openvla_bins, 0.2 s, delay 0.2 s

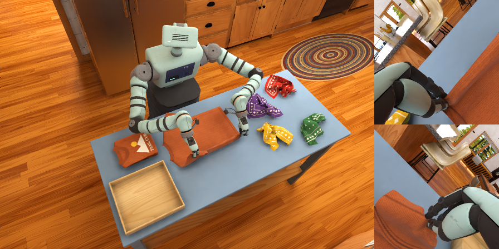R 35 154 1293, 2 65 76, 41 69 -60, 0, tips 14 40 101, 23 46 105, 3 45 103. L 314 57 1436, 1 65 76, -41 -69 60, 0, tips 12 -33 104, 18 -42 105, 2 -40 104. Base. Camera 2098, 3 -57 -82

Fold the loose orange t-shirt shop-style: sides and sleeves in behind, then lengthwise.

123 115 131 122 132 125 0 128 128 128 128 128 128 128 128 128 127 124 129 121 130 127 0 128 128 128 128 128 128 128 128 128 128 128 128
